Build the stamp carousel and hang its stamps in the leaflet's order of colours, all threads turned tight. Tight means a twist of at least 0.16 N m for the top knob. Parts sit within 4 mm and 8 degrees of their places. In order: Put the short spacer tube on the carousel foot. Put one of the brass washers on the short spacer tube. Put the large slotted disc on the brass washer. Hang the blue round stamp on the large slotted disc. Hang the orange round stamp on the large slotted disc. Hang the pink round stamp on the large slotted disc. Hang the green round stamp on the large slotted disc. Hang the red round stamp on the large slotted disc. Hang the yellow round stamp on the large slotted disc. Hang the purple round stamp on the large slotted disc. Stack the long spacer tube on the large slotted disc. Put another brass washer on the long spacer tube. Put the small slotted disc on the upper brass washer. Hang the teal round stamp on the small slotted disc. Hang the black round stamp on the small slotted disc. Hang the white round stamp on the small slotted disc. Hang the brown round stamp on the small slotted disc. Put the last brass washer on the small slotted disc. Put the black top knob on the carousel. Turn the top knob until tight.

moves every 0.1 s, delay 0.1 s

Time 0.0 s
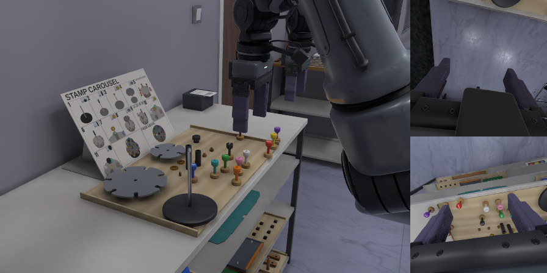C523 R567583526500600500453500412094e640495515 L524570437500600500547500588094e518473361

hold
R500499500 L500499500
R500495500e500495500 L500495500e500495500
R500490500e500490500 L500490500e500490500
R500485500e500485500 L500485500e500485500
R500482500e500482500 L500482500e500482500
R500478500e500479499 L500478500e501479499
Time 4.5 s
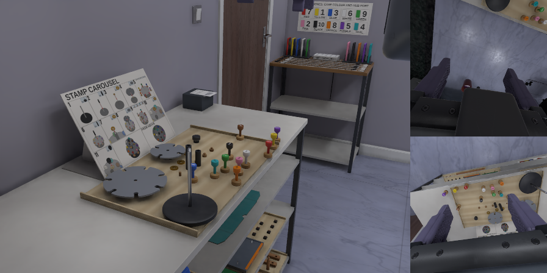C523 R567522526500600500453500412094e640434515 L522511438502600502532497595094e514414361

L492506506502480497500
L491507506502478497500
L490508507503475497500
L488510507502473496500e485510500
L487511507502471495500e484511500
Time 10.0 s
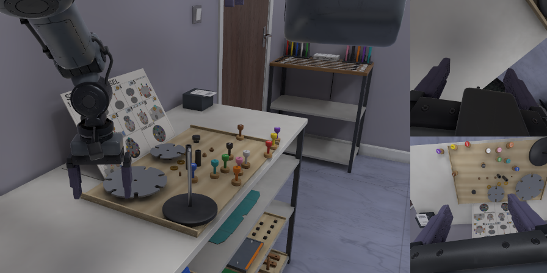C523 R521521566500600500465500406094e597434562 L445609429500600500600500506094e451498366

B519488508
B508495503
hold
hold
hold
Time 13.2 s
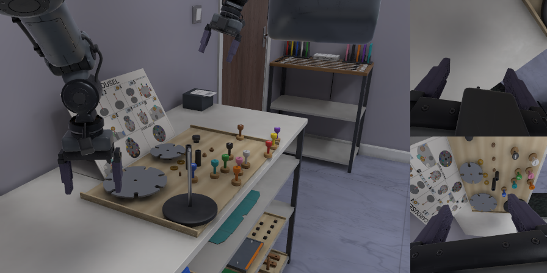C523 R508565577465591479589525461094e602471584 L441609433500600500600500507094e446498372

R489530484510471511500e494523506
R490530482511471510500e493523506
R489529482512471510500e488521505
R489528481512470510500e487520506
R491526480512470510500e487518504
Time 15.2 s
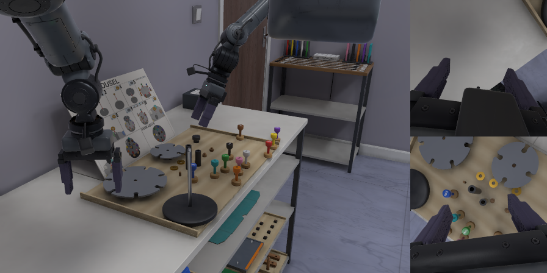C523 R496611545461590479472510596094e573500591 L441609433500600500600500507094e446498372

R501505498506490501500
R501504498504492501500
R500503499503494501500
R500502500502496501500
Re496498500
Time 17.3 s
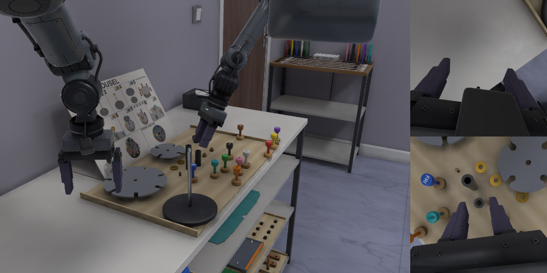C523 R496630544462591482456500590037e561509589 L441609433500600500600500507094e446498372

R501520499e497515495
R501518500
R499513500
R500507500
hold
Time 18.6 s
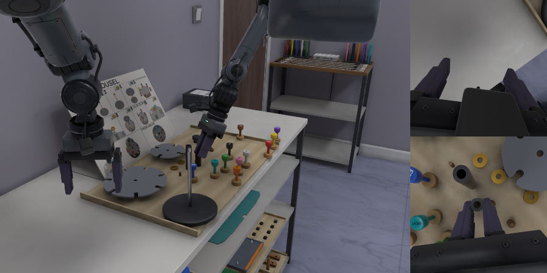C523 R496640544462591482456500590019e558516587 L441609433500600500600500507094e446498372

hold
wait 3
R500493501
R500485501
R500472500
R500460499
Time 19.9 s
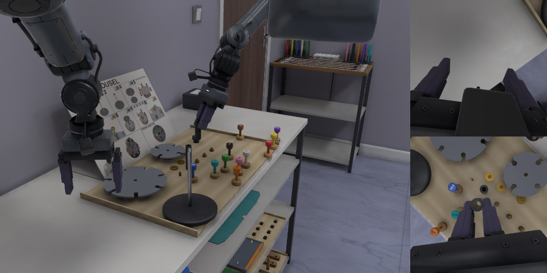C523 R496607534462590481455500589018e569502591 L441609433500600500600500507094e446498372

R499464461500498499500e482493501
R499468457500498500500e473496499
R499474453500498500500e463501497
R499480450500498500500
R499487448500497500500
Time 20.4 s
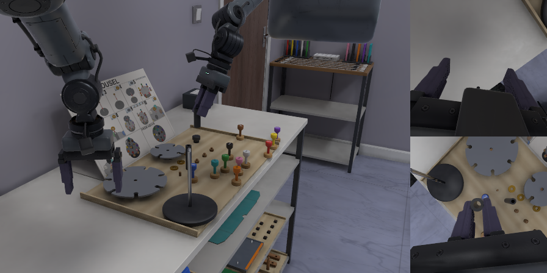C523 R496591510463590480452500588018e552501589 L441609433500600500600500507094e446498372

R499493446500497500500
R499497446500498499500
R499499449500498499500e433510462
R499500455500498500500e443508460
R500500468e461506469
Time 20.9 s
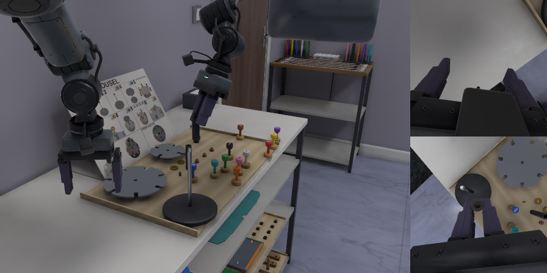C523 R496589482464591478447500585018e518507572 L440609433500600500600500507094e446498372

R500500481500499500500e478503480
R500500492
hold
R500500500
hold
R499500499
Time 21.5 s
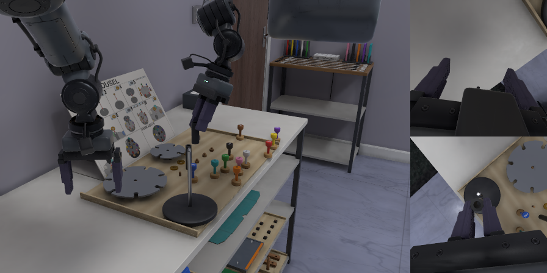C523 R496589476464591477447500585018e512508566 L441609433500600500600500507094e446498372

R495501497
R491503494
R492504494
R495504496
R497505499
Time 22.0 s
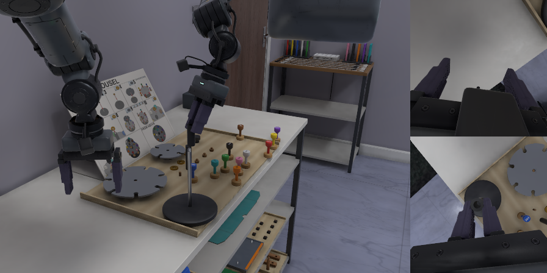C523 R493590474464591477447500585018e510509564 L441609433500600500600500507094e446498372

R499507500
R500507500
R500506500
R500505500
R500505500
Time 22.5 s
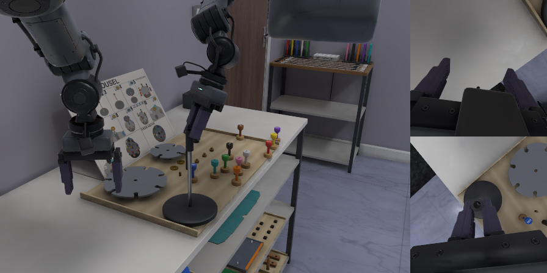C523 R492594474464591477447500585018e511511564 L441609433500600500600500507094e446498372

R501504500
hold
hold
hold
hold
R500506500
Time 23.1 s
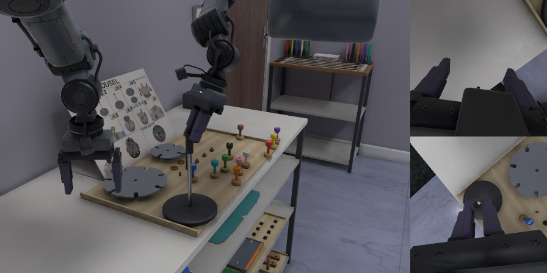C523 R492595474464590477447500585018e512513564 L441609433500600500600500507094e446498372

R500513500
R500523500
R500531500
R500534500
R500535500e508515499
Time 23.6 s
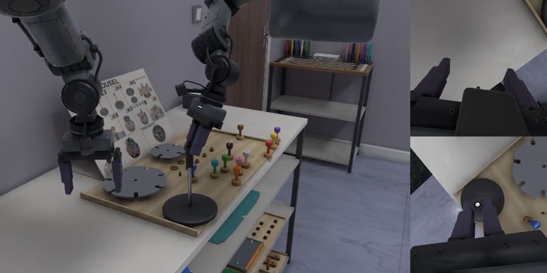C523 R492609474464591478447500585018e516520564 L441609433500600500600500507094e446498372

R500536500e505514497
R500536500e505515495
R501535500e504515494
R500533500e502514492
R500527500e501511493
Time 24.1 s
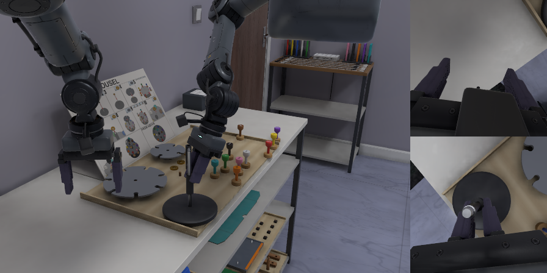C523 R492628474464591478447500585018e518529561 L441609433500600500600500507094e446498372

R500519500
R500512500
R500508500
hold
hold
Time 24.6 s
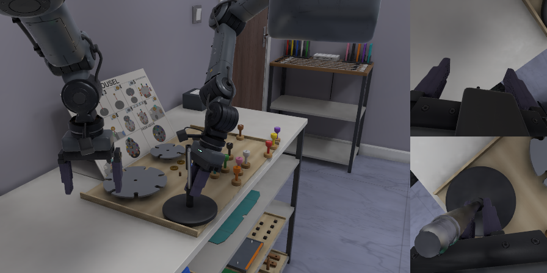C523 R492635474464591477447500585018e518531559 L441609433500600500600500507094e446498372

R500500500
hold
R500500500500500500519
hold
hold
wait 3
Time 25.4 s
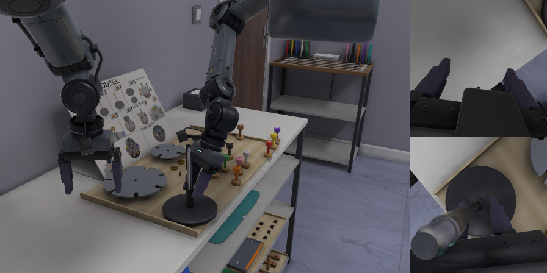C523 R492635474464591477447500585037e518531559 L441609433500600500600500507094e446498372

R501500501
R505498503
R511494506
R516487509500500500503e517498517
R516479511e522496522
R511467509
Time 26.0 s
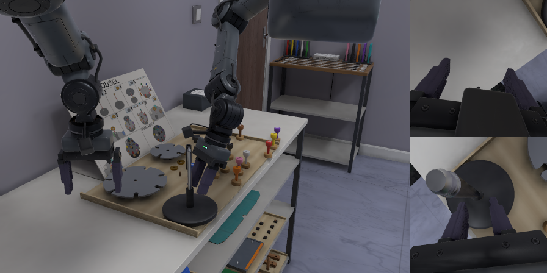C523 R496632476464591477447500585037e522531563 L441609432500600500600500507094e446498372

R501457507500498501500
R492459514499493501500
R488466525499488501500
R485475533499484501500
R484484536498482502500
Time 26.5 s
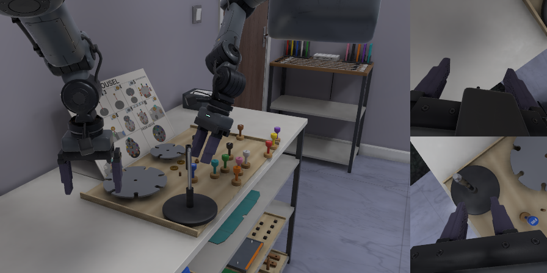C523 R496612484465590473439500579040e528517575 L441609432500600500600500507094e446498372

R483491537498482502500
R484495538498482501500
R484498538497482501500
R484500538497482502500
R484501538498482501500
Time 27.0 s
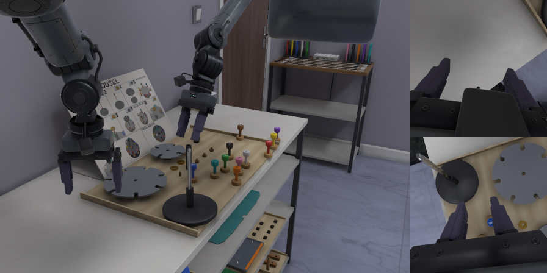C523 R486607507475587457414500551040e541502586 L441609433500600500600500507094e446498372

R484502538498482501500e501496501
R484505538497482501500
R486512538497482500500
R485521535498483501500
R488531530498485501500
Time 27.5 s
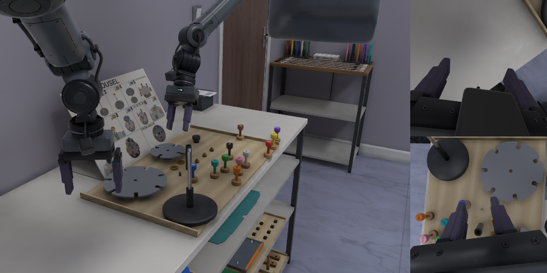C523 R479610526489585448402500522040e539500585 L441609433500600500600500507094e446498372

R493539518499491500500
R497540508500496500500
R500532502
R500520501
R499509501
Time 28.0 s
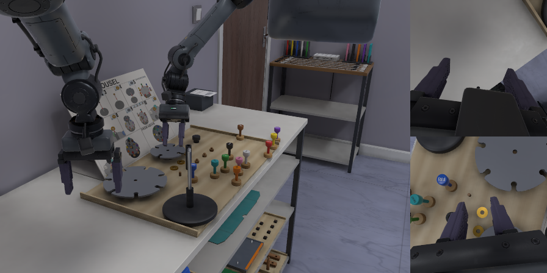C523 R475628535497583445400500506040e528511578 L441609432500600500600500507094e446498372

hold
hold
hold
R500504499
R500510499
R501519499
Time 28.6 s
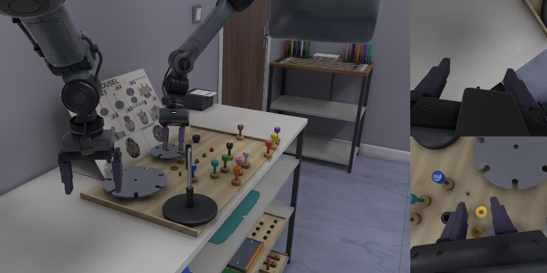C523 R475632535496584445400500506040e527514576 L441609433500600500600500507094e446498372

R501526500
R500527500
R500523499500500500500
R500517500
R500512500
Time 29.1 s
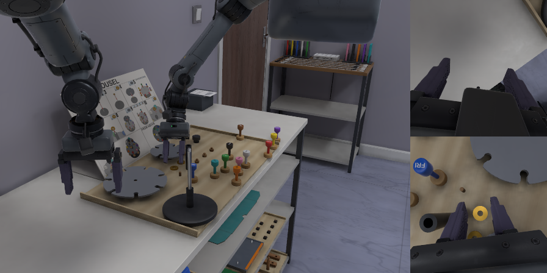C523 R475644535497583445400500506040e524522570 L441609433500600500600500507094e446498372

R500506500
hold
hold
R500500500500500500460
hold
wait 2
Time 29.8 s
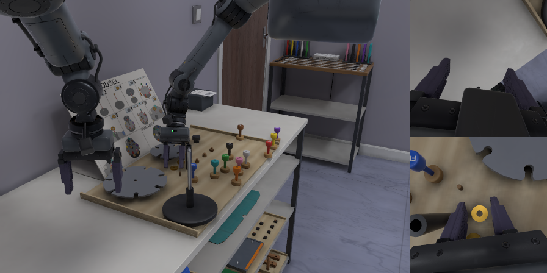C523 R475647535497583445400500506040e523524568 L441609433500600500600500507094e446498372

hold
hold
hold
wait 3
R500494500
R500486500
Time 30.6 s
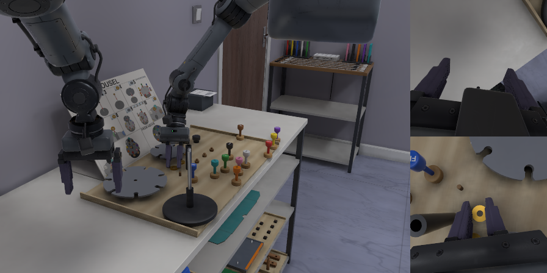C523 R475647535497583445400500506025e523524569 L441609433500600500600500507094e446498372

R499473501
R500462500
R502455495500502500500
R504453488500504499500
R506455478499507499500
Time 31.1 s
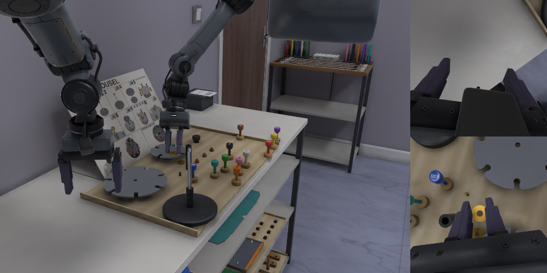C523 R475631534495584446400500508025e528512577 L441609433500600500600500507094e446498372

R508458471499509500500
R510461467499511500500
R510462465500512500500
R510467462500512500500e514490507
R511472459499513500500e508493504
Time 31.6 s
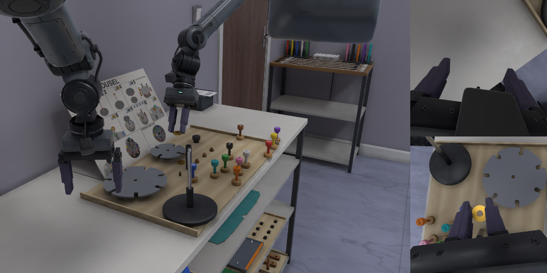C523 R480605516484584448404500528025e542501586 L441609433501600500600500507094e446498372

R513479456499515500500e502501500
R513485454500516500500e496509497
R514492451500516500500e487516492
R514497451500516500500e479519488
R513499455500515500500
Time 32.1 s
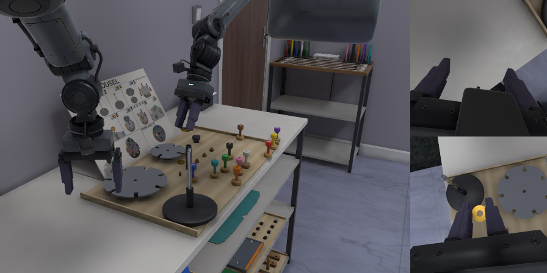C523 R487597494472584453415500552025e540504585 L441609433500600500600500507094e446498372

R511500461500513500500
R508500472500509500500
R505500483500506500500
R502500493
hold
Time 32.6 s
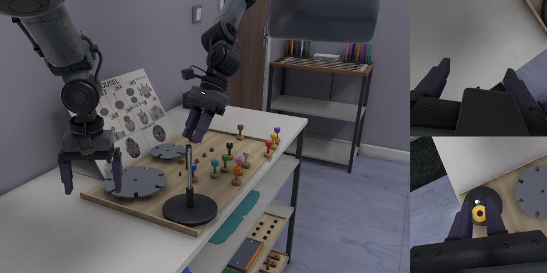C523 R492597476462584460427500569025e529514577 L441609432500600500600500507094e446498372

hold
R495502496499500500500
R491503491
R491503490499500499500
R494504494499500499500
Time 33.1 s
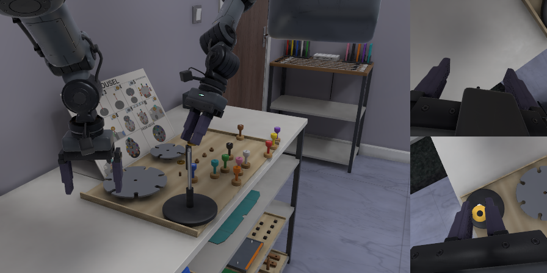C523 R490597473462583460428501569025e526515575 L441609433500600500600500507094e446498372

R497505497
R499507500
R500507500
R501506500
R500505500
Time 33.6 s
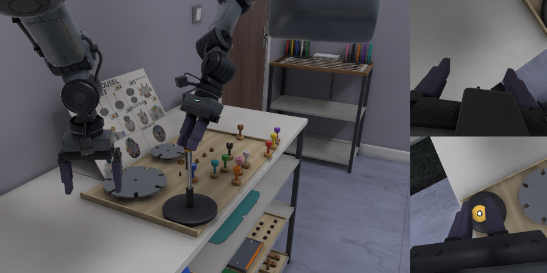C523 R489601471463583459428502569025e525517573 L441609433500600500600500507094e446498372

R500505501
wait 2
R500500500
hold
R500501500
R500507500
